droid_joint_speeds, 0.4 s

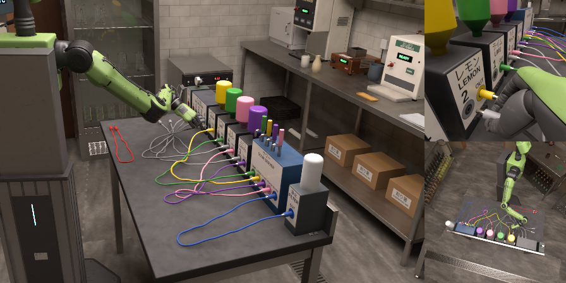R joints 4 49 81 -108 155, 340 -636 77, 19 -55 -81, -92 -38 4, 3, tips 17 35 124, 15 61 125, 7 45 62, -10 43 56. Torso joints 779. Base. Camera -1456 -455 845, 90 -12 -42, -12 -99 4

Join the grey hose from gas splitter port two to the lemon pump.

[0.02, -0.01, -0.02, 0.01, -0.01, 1.00, -0.002, -0.019, 0.008, -0.004, 0.017, 0.008, 0.000, 0.000, 0.000, 0.000, 0.000, 0.000, 0.000, 0.000, 0.000, 0.000]
